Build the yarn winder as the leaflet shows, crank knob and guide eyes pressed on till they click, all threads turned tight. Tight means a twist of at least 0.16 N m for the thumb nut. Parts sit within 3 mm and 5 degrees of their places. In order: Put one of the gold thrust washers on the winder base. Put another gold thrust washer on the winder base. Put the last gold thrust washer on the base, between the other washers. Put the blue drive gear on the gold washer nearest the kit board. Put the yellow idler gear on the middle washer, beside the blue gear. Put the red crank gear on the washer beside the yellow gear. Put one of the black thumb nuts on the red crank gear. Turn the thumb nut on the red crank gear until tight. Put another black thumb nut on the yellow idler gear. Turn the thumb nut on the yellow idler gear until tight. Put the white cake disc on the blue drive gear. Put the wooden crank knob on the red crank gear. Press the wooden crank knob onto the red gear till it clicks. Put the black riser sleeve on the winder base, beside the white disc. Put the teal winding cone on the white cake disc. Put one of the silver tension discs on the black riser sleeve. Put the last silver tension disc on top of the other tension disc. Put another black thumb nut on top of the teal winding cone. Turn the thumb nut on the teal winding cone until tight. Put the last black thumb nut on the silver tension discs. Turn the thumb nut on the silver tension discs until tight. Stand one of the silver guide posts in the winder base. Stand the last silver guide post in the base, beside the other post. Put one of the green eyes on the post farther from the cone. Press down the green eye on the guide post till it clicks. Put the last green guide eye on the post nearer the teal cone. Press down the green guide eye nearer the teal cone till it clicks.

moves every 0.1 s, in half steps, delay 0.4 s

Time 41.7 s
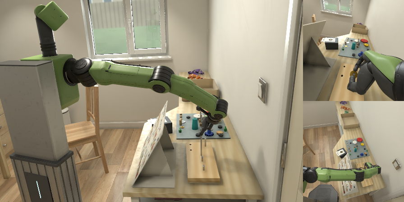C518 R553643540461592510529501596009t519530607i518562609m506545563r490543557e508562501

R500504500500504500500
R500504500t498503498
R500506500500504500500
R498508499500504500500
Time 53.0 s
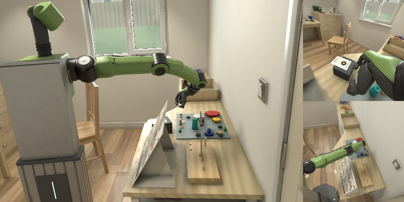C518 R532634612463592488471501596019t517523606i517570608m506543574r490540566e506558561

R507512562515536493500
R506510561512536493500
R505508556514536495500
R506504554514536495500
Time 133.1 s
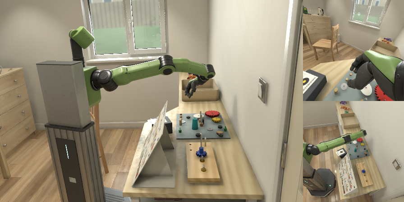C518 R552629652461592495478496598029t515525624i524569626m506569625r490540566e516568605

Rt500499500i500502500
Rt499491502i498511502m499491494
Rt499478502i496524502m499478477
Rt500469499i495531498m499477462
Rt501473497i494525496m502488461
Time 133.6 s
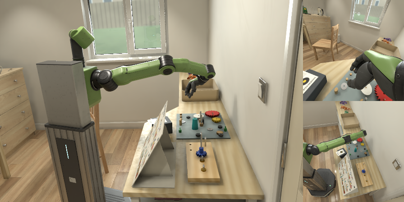C518 R552629652461592495478496598029t515525624i524569626m506569625r490540566e516568604

Rt501483497i495513496m501496476
Ri496505498m500498491
Rm500499494
Rm500500496
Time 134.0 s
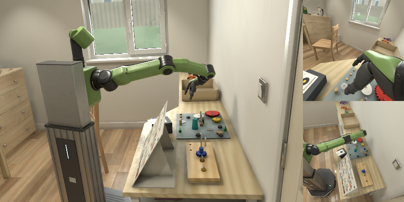C518 R552629652461592495478496598062t515495625i519601625m506544587r490540566e516568604

hold
hold
hold
hold
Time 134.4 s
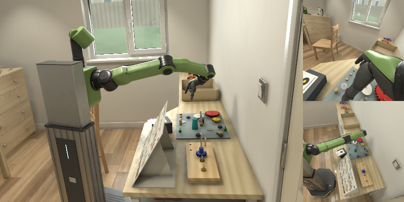C518 R552629652461592495478496598071t515488623i515605624m506543576r490540566e516568604

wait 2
R523486503509510491500t500510501i500489502
R547472505517518484500
R558464504523524480500i500491501
R560464505523524480500t499503501
R562462506524524478500t500510501i500490501m500500498r500500498
R561462508524524478500t500502500i500500501m501500500r500501500
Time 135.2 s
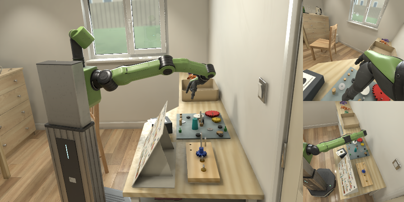C518 R555627653464593500482493598063t515493624i515599625m506544574r490540566e516568604

R559460507523526480500i500502500m500500501r500500501
R557458506522526482500m500500501r500500501
R559456507521526479500
R558458509521526479500
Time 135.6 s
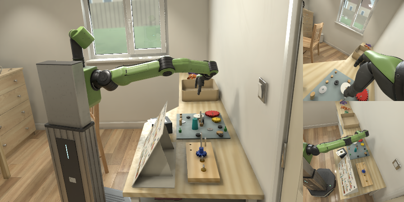C518 R568620655480596521497478598049t515502625i515589626m506544573r490540565e516568598

R555458510522528482500
R554456509522528482500
R553454511522528482500
R550454512522528482500
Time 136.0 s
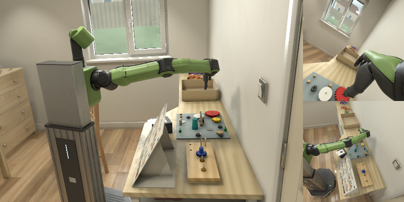C518 R581611657498593537510463592054t515500624i515594626m506544575r490540566e515569593

R547454512521530484500
R545456513521530484500
R542456514521530486500
R536458513522530487500
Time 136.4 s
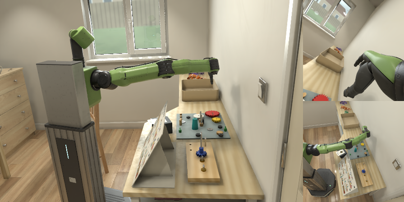C518 R594600659520584551523445580054t515500624i515594626m506544574r490540566e514570589

R532458512522532487500
R529458510521532488500
R525458508520532487500
R520458505519534489500
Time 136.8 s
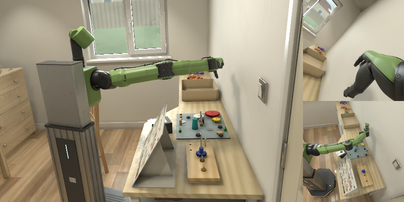C518 R602592662537574556532434568054t515500624i515594626m506544574r490540566e514571586

R514460503521534490500
R508458497520534492500
R504462491519534494500
R501458485519536494500e504528496
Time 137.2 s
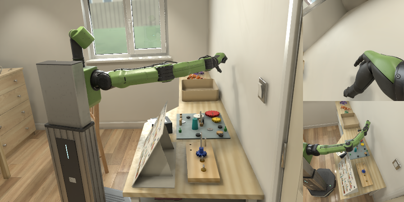C518 R609582664558561554540421546054t515500624i515594626m506544574r490540566e514575583

R496462480518536495500e504534496
R494462477518536500500
R493466470517536502500
R489466463518536504500e503542508
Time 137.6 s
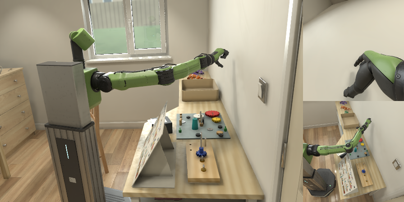C518 R611574662573551546544414525054t515500624i515594626m506544574r490540566e514579582

R489468459517536506500e505556518
R489470454517534511500e506548523
R489472450516532512500e505530522
R487474445517532515500e505518522
